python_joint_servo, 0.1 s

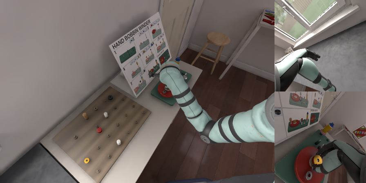R joints 8 10 54 118 29 -152 124, 187 -582 61, 1 1 -100, -64 -76 -1, 24, tips 12 19 105, 20 56 105, 5 57 105. L joints 68 -16 26 106 42 -162 56, 538 159 318, 0 0 -100, -100 0 0, 81, tips 13 10 103, 18 -89 104, 3 -90 105. Torso joints 265. Base. Camera 402 -136 612, -7 -60 -79, -100 8 3
right.servo_j([0.146, 0.177, 0.939, 2.058, 0.509, -2.655, 2.167])
right.gripper.move(0.024)
right.move_thumb(0.012, 0.019, 0.105)
right.move_index(0.020, 0.056, 0.105)
right.move_middle(0.005, 0.057, 0.105)
left.servo_j([1.193, -0.271, 0.453, 1.857, 0.741, -2.832, 0.986])
left.gripper.move(0.081)
left.move_thumb(0.013, 0.010, 0.103)
left.move_index(0.018, -0.089, 0.104)
left.move_middle(0.003, -0.090, 0.105)
torso.move(0.265)
base.move(0.000, 0.000, 0.000)

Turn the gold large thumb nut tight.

right.servo_j([0.317, 0.151, 1.050, 1.959, 0.335, -2.737, 2.317])
right.gripper.move(0.010)
right.move_thumb(0.015, 0.025, 0.104)
right.move_index(0.020, 0.057, 0.105)
right.move_middle(0.005, 0.056, 0.105)
left.servo_j([1.194, -0.275, 0.456, 1.861, 0.740, -2.836, 0.986])
